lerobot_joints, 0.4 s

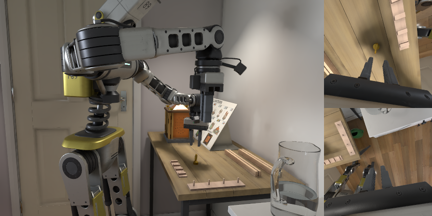R joints 92 49 -82 101 -87 99 29, 449 -224 1087, 0 0 -100, 38 -92 0, 16. L joints 35 49 -54 113 -124 94 -45, 372 225 876, 0 1 -100, -99 10 0, 27. Torso joints 486. Base. Camera 496 -850 1199, -26 95 -14, 96 27 2
{"right_j1.pos": 91.8, "right_j2.pos": 49.4, "right_j3.pos": -81.8, "right_j4.pos": 101.1, "right_j5.pos": -86.9, "right_j6.pos": 99.1, "right_j7.pos": 29.4, "right_grip.pos": 14, "left_j1.pos": 35.4, "left_j2.pos": 49.2, "left_j3.pos": -53.7, "left_j4.pos": 112.6, "left_j5.pos": -123.5, "left_j6.pos": 93.9, "left_j7.pos": -44.7, "left_grip.pos": 25, "t1.pos": 485.7, "forward.pos": 0.0, "left.pos": 0.0, "turn_left.pos": 0.0}

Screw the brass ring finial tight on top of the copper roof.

{"right_j1.pos": 91.8, "right_j2.pos": 49.4, "right_j3.pos": -81.8, "right_j4.pos": 101.1, "right_j5.pos": -86.9, "right_j6.pos": 99.0, "right_j7.pos": 29.4, "right_grip.pos": 14, "left_j1.pos": 36.1, "left_j2.pos": 44.9, "left_j3.pos": -55.2, "left_j4.pos": 109.3, "left_j5.pos": -125.6, "left_j6.pos": 93.7, "left_j7.pos": -43.1, "left_grip.pos": 25, "t1.pos": 485.7, "forward.pos": 0.0, "left.pos": -0.1, "turn_left.pos": 0.0}
